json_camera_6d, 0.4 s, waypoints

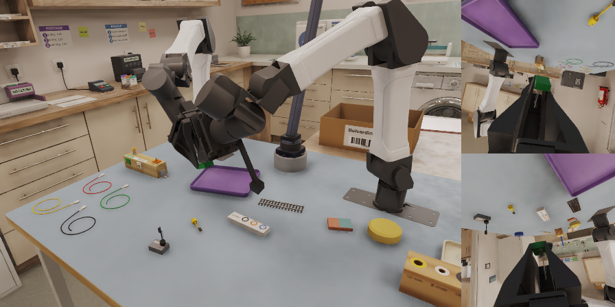R -71 21 713, 54 77 -33, 78 -30 55, 24. L -51 7 685, -55 14 83, -77 31 -56, 36. Camera 424, -6 -91 -40
{"right": {"position": [-0.071, 0.021, 0.713], "rotation": [-0.330, 0.557, 0.762, 0.777, -0.299, 0.554], "gripper": 0.024}, "left": {"position": [-0.051, 0.007, 0.685], "rotation": [0.338, 0.939, 0.060, -0.767, 0.312, -0.560], "gripper": 0.036}}

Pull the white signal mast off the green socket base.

{"right": {"position": [-0.070, 0.020, 0.713], "rotation": [-0.331, 0.553, 0.765, 0.778, -0.298, 0.553], "gripper": 0.014}, "left": {"position": [-0.051, 0.007, 0.685], "rotation": [0.339, 0.939, 0.060, -0.763, 0.312, -0.566], "gripper": 0.001}}
